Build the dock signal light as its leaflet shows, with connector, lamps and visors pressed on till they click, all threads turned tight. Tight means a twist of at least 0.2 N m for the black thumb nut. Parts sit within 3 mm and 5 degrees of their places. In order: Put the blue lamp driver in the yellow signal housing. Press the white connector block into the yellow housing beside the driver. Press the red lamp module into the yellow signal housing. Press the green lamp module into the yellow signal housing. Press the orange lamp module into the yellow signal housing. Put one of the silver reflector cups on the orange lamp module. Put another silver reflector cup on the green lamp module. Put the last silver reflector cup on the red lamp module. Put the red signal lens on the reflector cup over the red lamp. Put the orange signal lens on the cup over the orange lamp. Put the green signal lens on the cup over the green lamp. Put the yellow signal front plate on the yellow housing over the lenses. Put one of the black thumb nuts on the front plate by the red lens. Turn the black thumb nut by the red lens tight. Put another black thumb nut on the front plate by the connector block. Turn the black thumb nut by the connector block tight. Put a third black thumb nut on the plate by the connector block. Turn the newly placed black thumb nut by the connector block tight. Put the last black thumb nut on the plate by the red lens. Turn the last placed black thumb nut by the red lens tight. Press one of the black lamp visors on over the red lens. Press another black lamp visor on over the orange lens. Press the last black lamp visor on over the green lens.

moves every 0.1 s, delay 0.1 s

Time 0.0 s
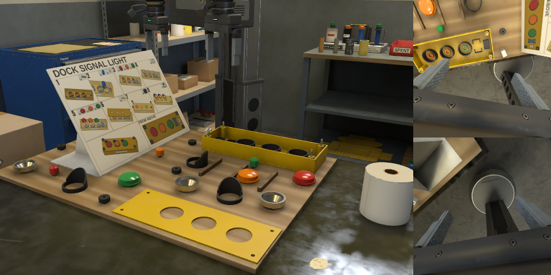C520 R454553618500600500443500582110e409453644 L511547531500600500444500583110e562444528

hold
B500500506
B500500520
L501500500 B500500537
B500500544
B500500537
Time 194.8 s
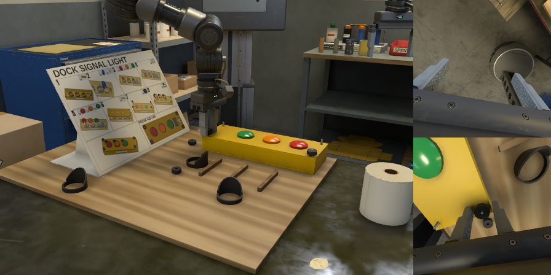C520 R501599527500600500456500410034e448500524 L639547555500600500400500500110e670444595

R500500500500435500500e507488498
R500500500500435500500
R499500500500434500500e509486498
R499500500500434500500
R500499500500434500500
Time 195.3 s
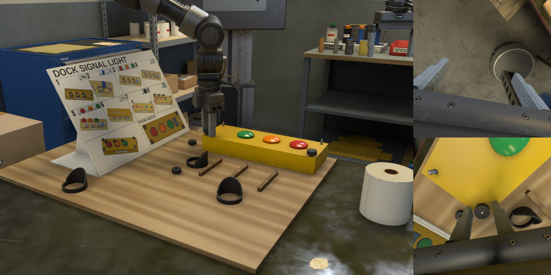C520 R501599527500600500560500420034e452494523 L639547555500600500400500500110e671444595

R500500500500434500500
R500500500500433500500e502493499
R499500500500434500500
R500499500500435500500e498500500
R500499500500434500500
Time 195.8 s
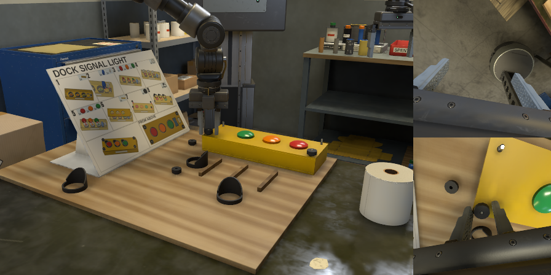C520 R501599527500600500599500516034e454491522 L639547555500600500400500500110e670444596

R500501501500434500500e496503500
R500501500500433500500 Le500500500
R500500500500434500500e496501500
R500498499500434500500e497498500
R499501501500434500500
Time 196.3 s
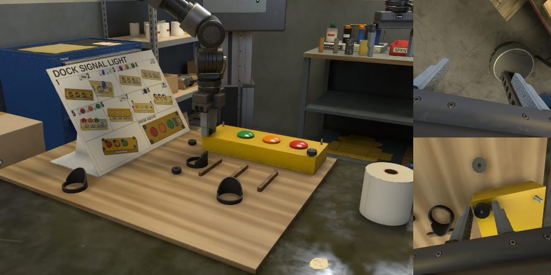C520 R501599527500600500531500595034e454491522 L639547555500600500400500500110e670444596

R500499500500433500500e498499500
R500500500500433500500e498500500
R500500500500434500500e496504501
R500500500500434500500
R500500500500434500500
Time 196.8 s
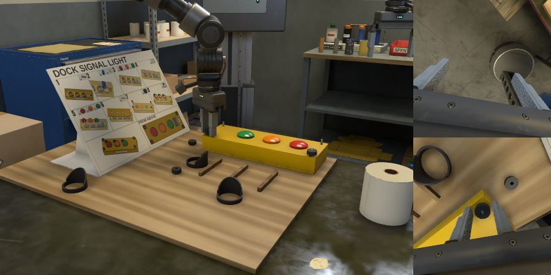C520 R501599527500600500430500571034e454491522 L639547555500600500400500500110e671443595

R500501500500438500482
R500499500500459500500
R500499501500481500500
hold
hold
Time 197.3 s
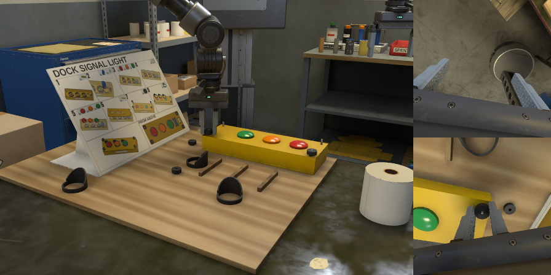C520 R501599527500600500400500509024e456488522 L639547555500600500400500500110e671443595

hold
R500500501500500500490
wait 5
R500500501500525500500
R500500501500549500500
R500500501500565500500
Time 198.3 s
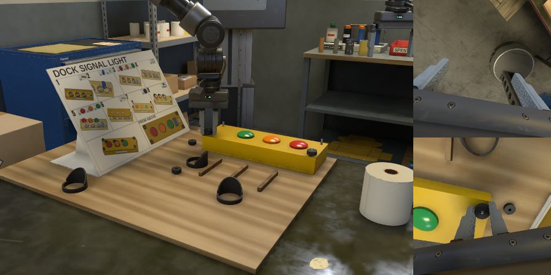C520 R501599527500600500404500526023e455490522 L639547555500600500400500500110e671443595

R500500501500566500500
R501500500500566499500
R501499500500567499500
R501499500500567499500e492512502
R501499500500567499500
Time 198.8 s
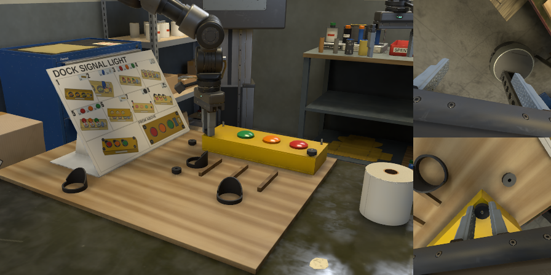C520 R501599527500600500478500598023e450497523 L639547555500600500400500500110e671443595

R501499500500566500500
R501499500500566500500
R501499500500566500500
R501499500500566499500
R501499499499567500500e495509502
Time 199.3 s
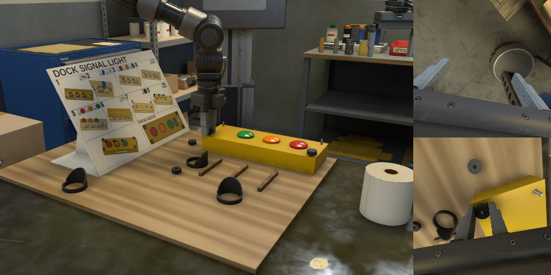C520 R501599527500600500577500563023e447504525 L639547555500600500400500500110e671443595

R501499499499566500500e500500500
R500499499499567500500e500499500
R500499499500565500500e499499500
R500499499500566500500e499499500
R500499499500566500500
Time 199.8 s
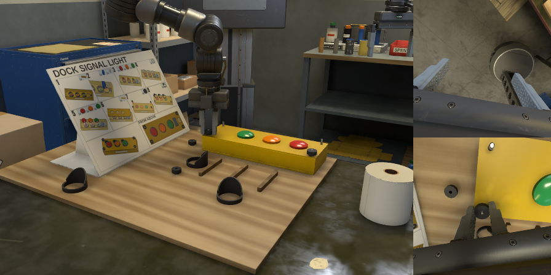C520 R501600527500600500592500460023e447504525 L639547555500600500400500500110e671443595

R500499499500566500500e501496499
R500499499500566500500
R500499500500567500500e499500500
R500499500500566500500e500499500
R499499500500566500500e501499500
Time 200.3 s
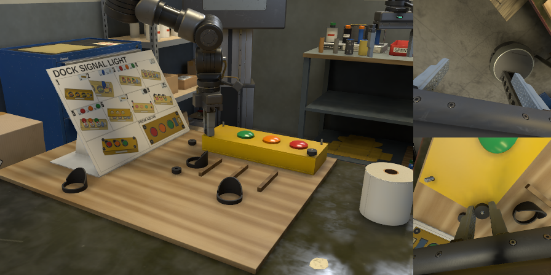C520 R501600527500600500506500400023e446505525 L639547555500600500400500500110e671443595

R499499500500565500500e501497499
R499499500500566500500e502497499
R500499500500563500510
R500499500500542500500
R500499501500519500500
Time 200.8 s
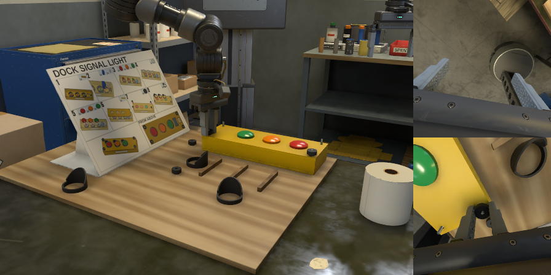C520 R501600527500600500416500446023e446505525 L639547555500600500400500500110e671443595

hold
R500500501500496500500
R500500500500477500500
R499500500500457500500
R499500500500443500500e505487497
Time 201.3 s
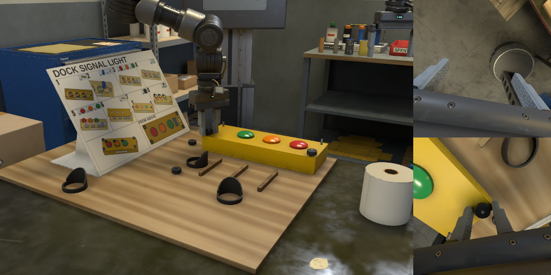C520 R501599527500600500421500438033e447504525 L639547555500600500400500500110e671443595

R500500500500440500500
R500499500500440500500
R500500501500440500500
R500499500500440500500e507485497
R500500500500440500500
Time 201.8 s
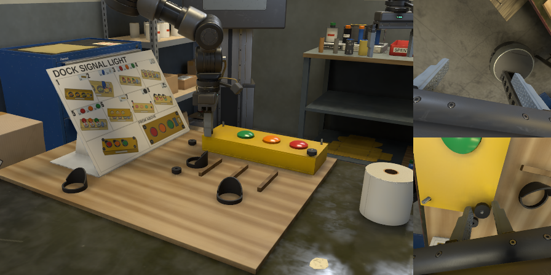C520 R501599527500600500508500400033e449498523 L639547555500600500400500500110e671443595

R500499499500440500500
R500500501500439500500
R500499500500440500500e508486498
R500500500500439500500
R499500499500440500500e504491499
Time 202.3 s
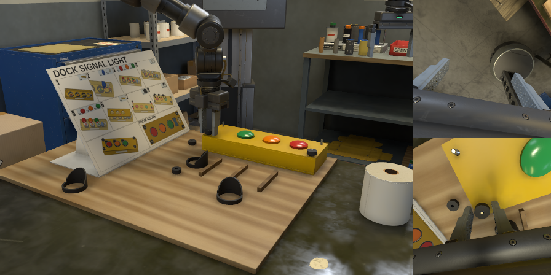C520 R501599527500600500588500453033e453492522 L639547555500600500400500500110e671444595

R500500501500440500500e500499500
R500500500500440500500
R500500500500444500482e498501500
R500500500500462500500
R499500500500483500500
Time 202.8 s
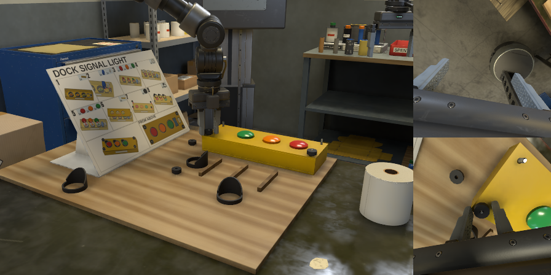C520 R501599527500600500589500545031e454492522 L639547555500600500400500500110e671444595

hold
R500500500500503500500
R500500500500523500500
R500500500500545500500
R500500500500558500500
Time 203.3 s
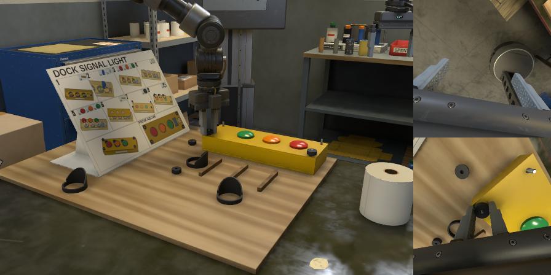C520 R501599527500600500593500536024e452494523 L639547555500600500400500500110e671443595

R500500500500561500500
R500500500500562500500
R500500500500561500500e494510502
R500500500500561500500
R500499500500560500500
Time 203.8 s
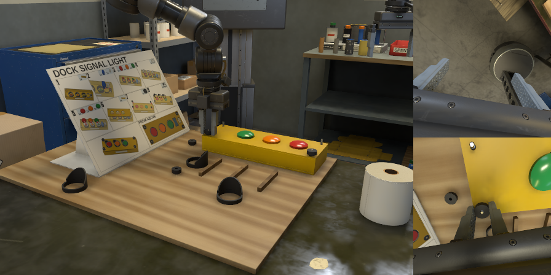C520 R501599527500600500580500440024e448500524 L639547555500600500400500500110e671443595

R500499500500551500500
R500499500500539500500
R500499500500531500500
R500499500500529500500
R500499500500529500500e500503501
